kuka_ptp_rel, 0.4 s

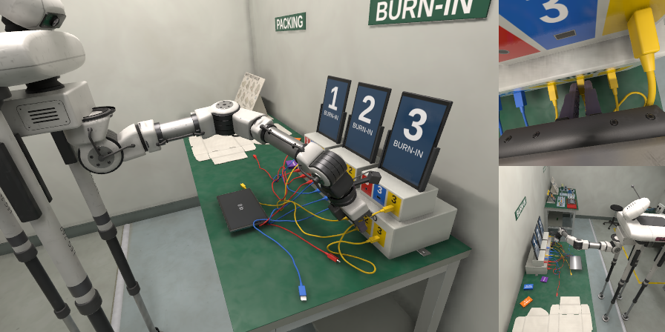R joints -9 95 102 79 -70 -71 -77, 863 -298 48, 46 0 -89, 0 -100 0, 11. Torso joints 609. Base. Camera 456 -784 546, 22 87 -45, 95 -29 -10

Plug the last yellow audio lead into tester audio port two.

PTP_REL {A1 0.03, A2 -0.03, A3 0.01, A4 -0.07, A5 -0.01, A6 0.02, A7 0.04}
GRIP(20.7)
SET_base({forward -0.4, left 0.1, turn_left -0.01})
